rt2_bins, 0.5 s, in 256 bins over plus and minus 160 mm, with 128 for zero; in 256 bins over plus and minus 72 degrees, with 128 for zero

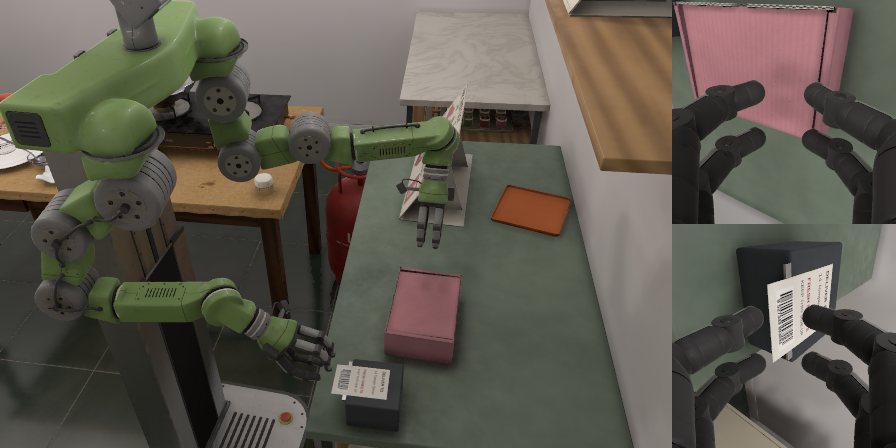R 380 -169 110, 79 5 -61, 61 4 79, 25, tips 18 -21 146, 18 20 146, -18 20 146, -18 -22 146. L 556 201 173, 0 -47 -88, 0 88 -47, 25, tips 18 20 146, 18 -21 147, -18 -21 147, -18 22 146. Base. Camera 637 -948 1098, -21 77 -61, 97 23 -4

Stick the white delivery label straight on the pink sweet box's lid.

0 120 125 122 128 125 128 203 128 128 129 128 129 129 128 129 129 128 128 129 128 129 128 128 128 128 219 128 127 128 128 130 127 128 130 127 128 126 128 128 128 128
